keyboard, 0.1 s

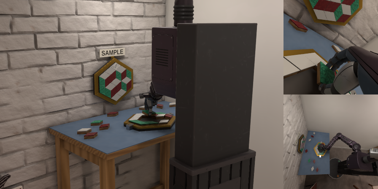R 34 440 1640, -5 97 23, -22 -23 95, 32, tips 13 16 104, 20 60 105, 5 60 105, -8 35 50, -18 34 46. Base. Camera 494, 0 21 98, 100 0 0

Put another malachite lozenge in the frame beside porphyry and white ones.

> f4 w2 x15
